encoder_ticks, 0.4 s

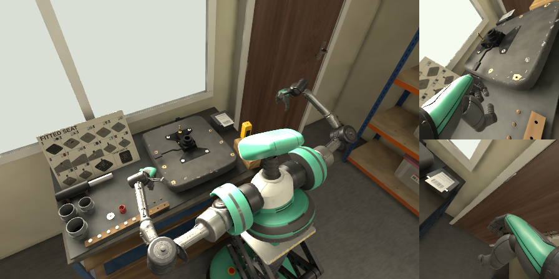R joints 106 87 -52 112 -102 95 -154, 490 -430 1014, -3 -14 -99, 99 -14 -1, 62, tips 15 9 124, 21 85 126, 4 86 125, -12 86 122, -28 87 110. L joints 78 108 -57 117 117 -52 -29, 467 391 870, 6 -2 -100, -82 57 -6, 9, tips 17 -30 106, 18 -64 108, 7 -44 74, -10 -40 66, -22 -39 59. Torso joints 112. Base. Camera -296 558 1914, 60 -38 -71, -52 -85 2
3253,3036,1456,3321,883,3131,290,62,15,9,124,21,85,126,4,86,125,-12,86,122,-28,87,110,2931,3272,1405,3379,3384,1451,1714,9,17,-30,106,18,-64,108,7,-44,74,-10,-40,66,-22,-39,59,112,0,0,2048

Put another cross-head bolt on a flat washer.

3252,3035,1455,3321,882,3130,291,62,15,8,124,21,85,126,4,86,125,-12,86,122,-28,90,109,2970,3417,1228,3402,3503,1495,1483,9,17,-30,106,17,-65,107,7,-44,75,-10,-40,66,-21,-40,59,112,0,0,2048
